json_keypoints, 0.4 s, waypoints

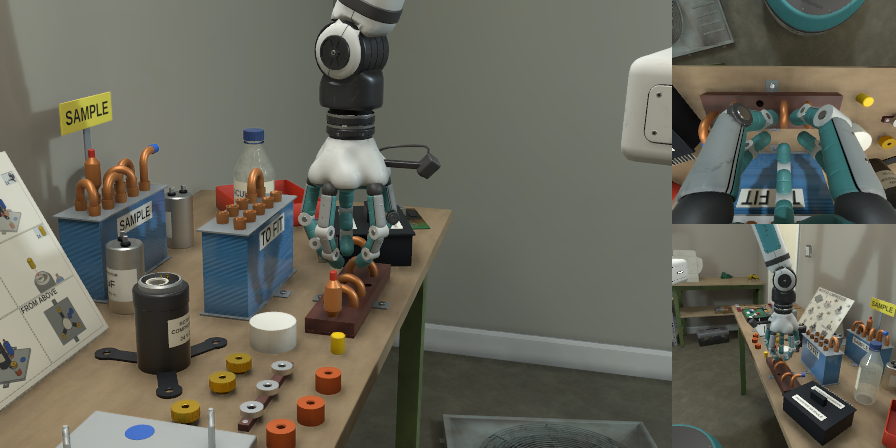R 533 -6 78, 0 0 -100, 60 80 0, 36, tips 0 -26 147, 24 -8 147, 15 21 147, -15 21 147, -24 -8 146. Base. Camera 22 862 414, 50 -82 -29, -85 -52 1
{"arm": {"points": [533.1, -6.4, 198.0, 515.9, -28.4, 78.0, 549.4, 16.1, 77.9], "thumb": [0.0, -25.6, 146.6], "index": [24.1, -7.9, 146.6], "middle": [15.2, 20.9, 147.0], "ring": [-15.4, 21.0, 147.0], "little": [-24.2, -7.9, 146.4]}, "base": [0.0, 0.0, 0.000]}

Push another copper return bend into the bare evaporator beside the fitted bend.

{"arm": {"points": [533.0, -6.4, 194.0, 515.9, -28.4, 74.0, 549.5, 16.1, 74.0], "thumb": [0.0, -25.7, 146.6], "index": [23.9, -8.2, 146.6], "middle": [15.3, 20.9, 146.9], "ring": [-15.5, 21.1, 147.0], "little": [-24.1, -8.3, 146.5]}, "base": [-0.4, -0.1, 0.000]}
